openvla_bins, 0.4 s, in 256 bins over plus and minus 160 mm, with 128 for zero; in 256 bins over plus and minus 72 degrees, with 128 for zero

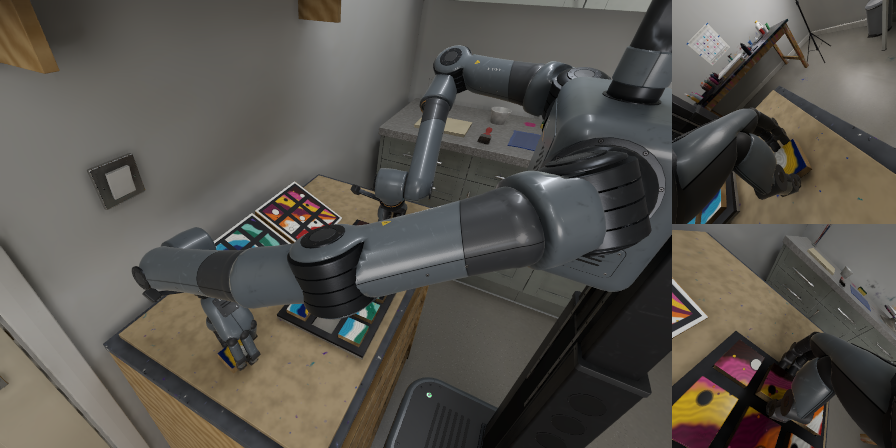R 146 20 987, -9 85 52, 46 -43 78, 47, tips 17 13 124, 26 77 125, 6 77 125, -14 42 57. L -202 253 666, -2 80 60, -76 -40 51, 45, tips 17 -16 123, 26 -78 124, 6 -77 125, -13 -40 60. Base. Camera 645, 3 -80 -60

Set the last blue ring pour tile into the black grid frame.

129 122 123 128 128 128 147 128 124 128 128 132 128 128 132 128 128 128 128 135 103 114 128 121 123 80 128 128 128 128 128 128 128 128 128 128 127 127 128 128 128
